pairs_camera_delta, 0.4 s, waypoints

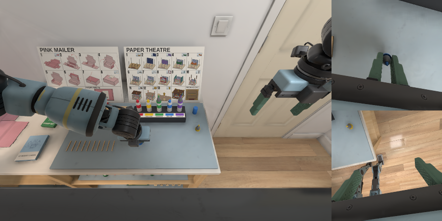R 313 0 390, 0 64 77, 100 0 0, 110. L -114 127 592, 1 43 90, 100 0 -1, 17. Base. Head 0 50. Camera 1395, 0 -64 -77

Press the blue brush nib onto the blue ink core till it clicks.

R: position x=+1 y=+0 z=+0 | L: position x=+87 y=-141 z=+11 rotation rx=+0.0 ry=+0.0 rz=+0.0 grip=-17 | base forward=+0 left=+0 turn_left=+0.0
